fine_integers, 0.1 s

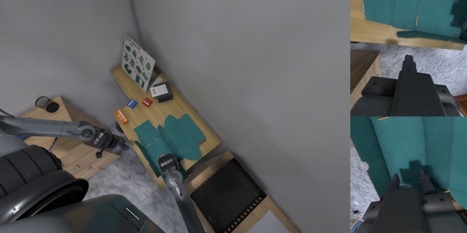R 235 122 61, 6 16 -99, 94 -34 0, 54. L 155 351 94, 10 -26 -96, -37 -91 20, 0. Base. Head 35 68. Camera 207 33 941, 31 22 -93, 57 -82 0
23537,12216,6141,-24869,-17406,-2139,5387,15540,35076,9406,28461,-5329,2184,0,0,0,0,6085,11851

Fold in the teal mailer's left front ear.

23737,12510,3138,-24857,-17402,-2172,5387,15532,35050,9398,28452,-5329,2182,33,2,-5,3,6065,11853
